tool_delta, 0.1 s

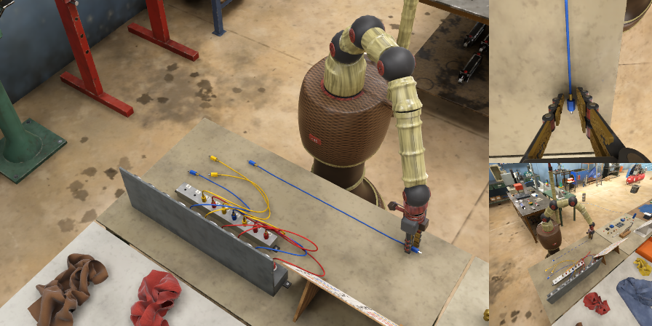R 488 1769 1105, 8 100 -6, 60 0 80, 28. Base. Camera 1792, -4 76 65, 100 6 0

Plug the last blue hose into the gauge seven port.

R500500503500500500472 B500500500
